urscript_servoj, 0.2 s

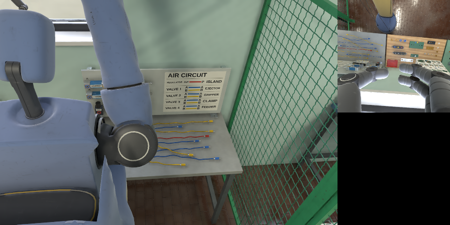R joints 148 -7 -113 80 -71 62 84, 638 255 834, 0 0 -100, -2 100 0, 22, tips 0 -23 159, 15 21 160, -15 21 160. Torso joints 914. Base. Camera -428 -253 1289, 73 -11 -68, -11 -99 5
servoj([2.5769, -0.1302, -1.9796, 1.3901, -1.2356, 1.0764, 1.4694])
rq_move(218)
set_thumb([0.000, -0.023, 0.159])
set_index([0.015, 0.021, 0.160])
set_middle([-0.015, 0.021, 0.160])
set_torso([0.914])
set_base([0.000, 0.000, 0.0000])

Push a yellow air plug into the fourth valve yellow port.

servoj([2.5498, -0.0844, -1.9788, 1.4761, -1.1723, 1.0077, 1.4793])
rq_move(217)
set_thumb([0.000, -0.024, 0.159])
set_index([0.015, 0.022, 0.161])
set_middle([-0.015, 0.022, 0.161])
set_base([0.000, 0.000, 0.0004])
